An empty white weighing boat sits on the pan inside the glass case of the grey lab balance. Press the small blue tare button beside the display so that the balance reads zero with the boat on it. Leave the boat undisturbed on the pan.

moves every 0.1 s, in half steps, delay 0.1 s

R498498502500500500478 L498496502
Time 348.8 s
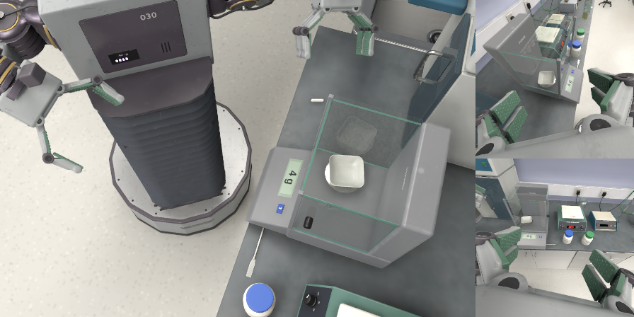C566 R443657331577557471453518413112e335702337 L544678383502566425403484483112e575716482

R504506503496498502500
R517520504493496507460
R533536504487494512467
R547550506484490516464
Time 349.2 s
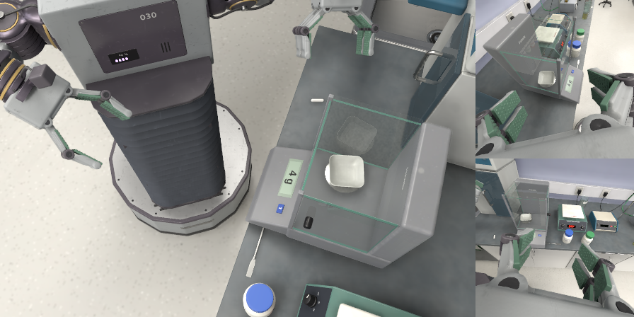C566 R445660331575558470455513412070e336702337 L544678383502567425403484484112e575716482

R555560507480488519500
R561566507476488521464
R563570508477486523500 L496498502
R563570508477486523464
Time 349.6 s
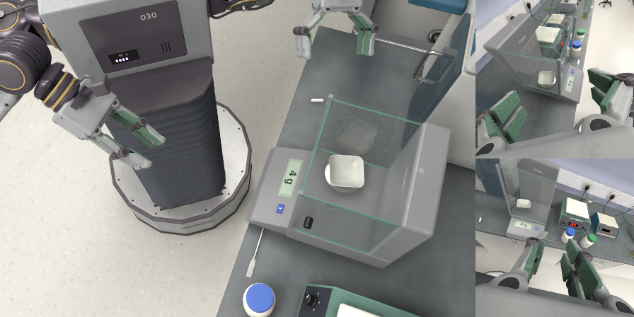C566 R457672332570564467461496408035e343702334 L545678383502567425403484483112e575716482

R563570506476486521500
R563570504476486521500
R563572504477486523500 L496496500
R563572502475486523500
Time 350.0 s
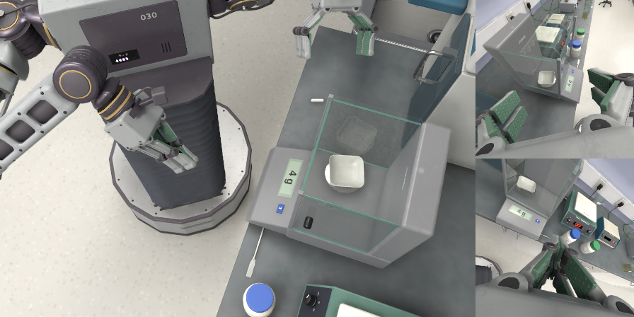C566 R471688333562569463473475407000e353702331 L544678383502567425403484483112e575716482

R563570502474486521500
R563570500476486521500
R562570498477486523500
R562572494477486523500
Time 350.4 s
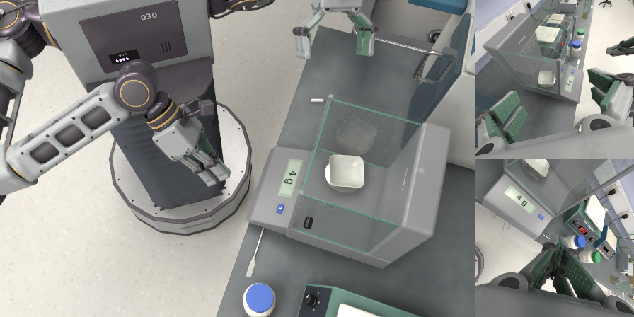C566 R485703333554572456488455411000e366702329 L544678383502567425403484483112e576716482

R562572492476486521500
R560572493476486521500
R555566489476488521500
R551562488478488519500
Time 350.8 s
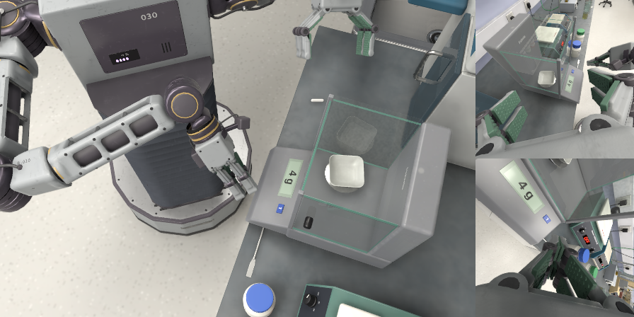C566 R501722331546572448508438422000e379701329 L544678383502567425403484483112e576716482

R543552487482490516500
R533540488485492512500
R523526491489494509500
R513516492493496505500
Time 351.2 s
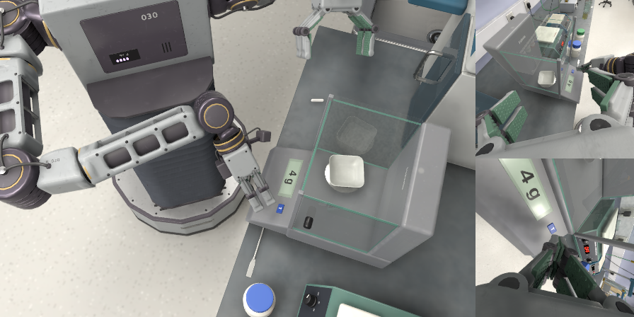C566 R510732328541570442521431431000e389701330 L544678383502567425403484483112e576716482

R505506495496498502500
R500502500
hold
hold
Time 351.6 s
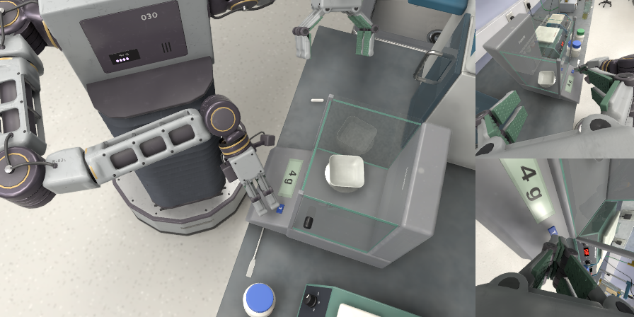C566 R512734328541570441523430433000e392700331 L544678383502567425403484483112e576716482

hold
hold
R496496500
R494494503
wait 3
R500498500
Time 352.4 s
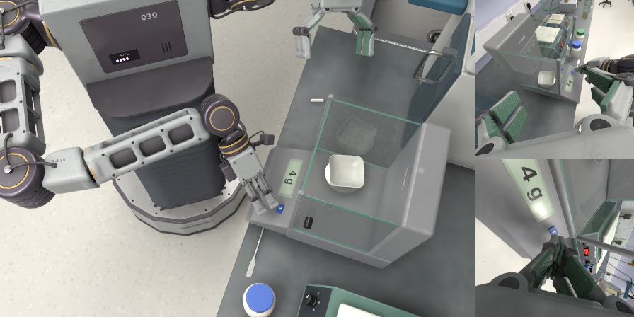C566 R511734328541570441523430433000e392700331 L544678383502567425403484484112e576716482

R502500498
R504502498
R504504498
R504506498
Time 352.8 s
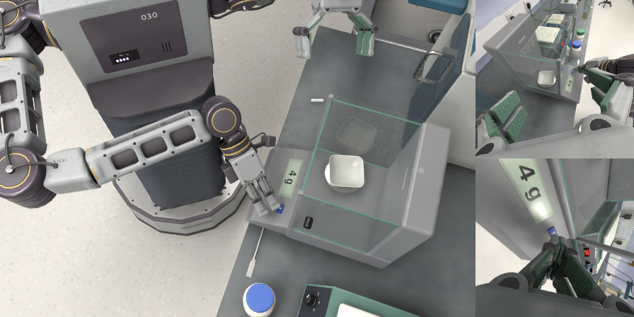C566 R512735327541570441523430433000e392701331 L544678383502567425403484483112e576716482

R504506498
R504506498
R502506498
R500506498
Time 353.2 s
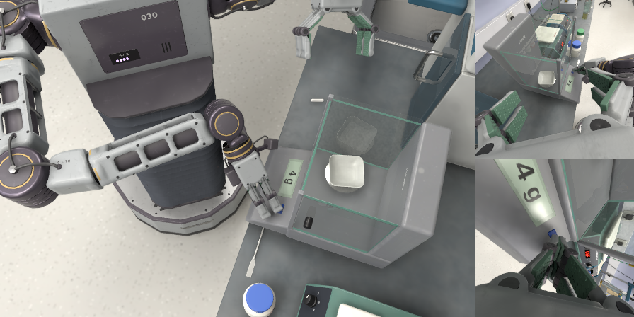C566 R514737326541570441523430433000e393701331 L544678383502567425403484483112e576716482

R500504498
R500504498
R502506498
R502508498
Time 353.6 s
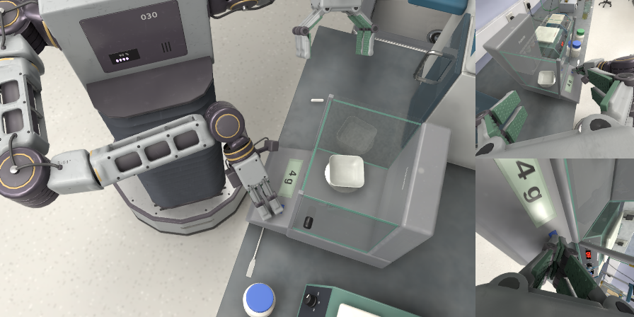C566 R514738326541570441523429433000e393702331 L544678383502566425403484484112e576716482

R498498500
hold
hold
hold
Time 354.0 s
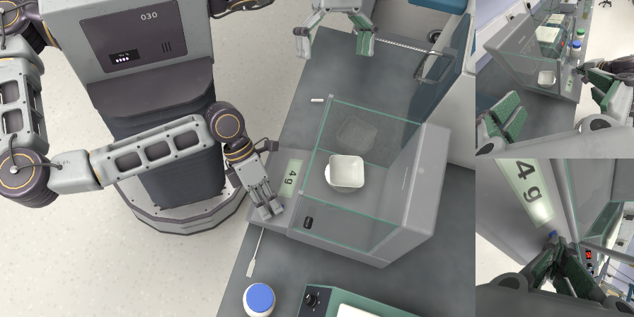C566 R514738326541570441523430433000e393702331 L545678383502567425403484483112e576716482

hold
hold
R493486505
R483472510500500500539
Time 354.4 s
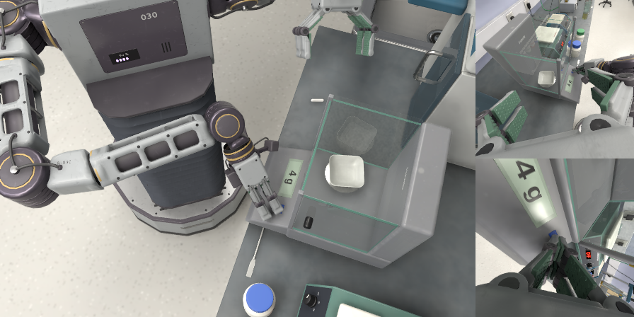C566 R514738326541570441523430433000e393702331 L544678383502567425403484483112e576716482

R468458516
R452446522500500500540
R438438524500500500540
R431432527500500500540
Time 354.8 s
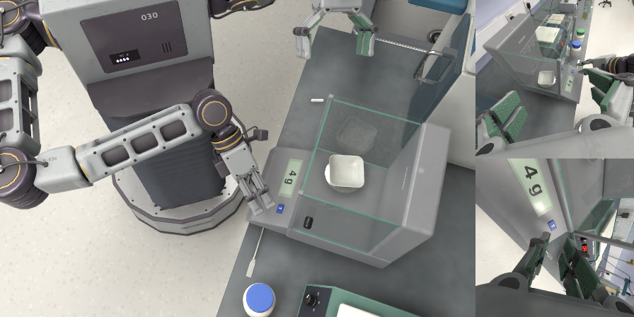C566 R507729329541570441523430433038e389699330 L544678383502567425403484484112e576716482

R429434525500502500540
R432438524500502500540
R442446521500500502530
R454456518
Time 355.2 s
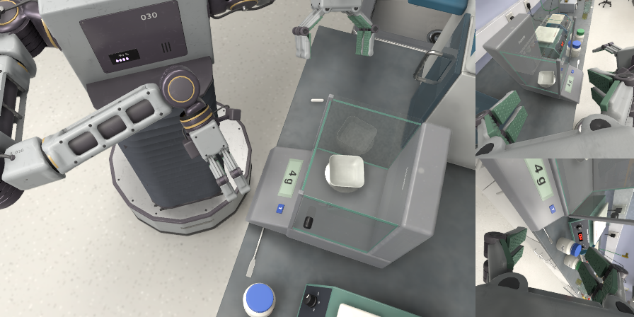C566 R492716334541569441523429433109e378694329 L544678383502566425403484484112e576716482

R465468512
R477478509
hold
R494494503
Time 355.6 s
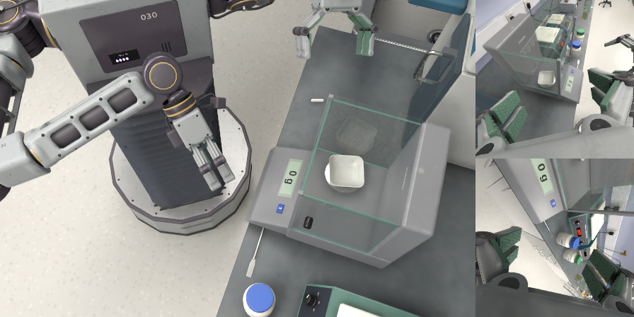C566 R486710337541570441524430433112e373691328 L544678383502566425403484484112e576716482

hold
hold
hold
hold
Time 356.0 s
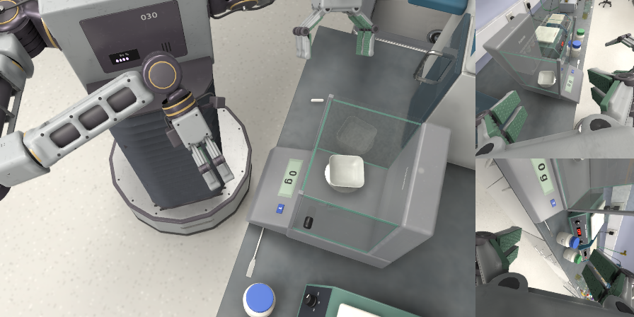C566 R486710337541570441524430433112e373690328 L544678383502567425403484483112e576716482

hold
hold
hold
hold
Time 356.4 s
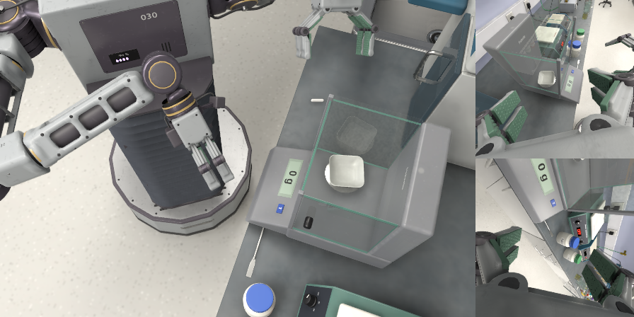C566 R486710337541570441524430433112e373690328 L544678383502567425403484484112e576716482

done
